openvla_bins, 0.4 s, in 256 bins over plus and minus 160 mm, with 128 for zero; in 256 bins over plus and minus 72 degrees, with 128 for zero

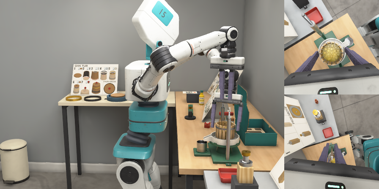R 350 9 1422, 2 98 21, -86 -9 50, 22. L 411 161 1689, -12 99 -4, -89 -9 45, 114. Base. Camera 679, -1 -98 -22

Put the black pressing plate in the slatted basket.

128 128 128 128 128 128 44 131 102 129 128 128 128 228 128 128 128
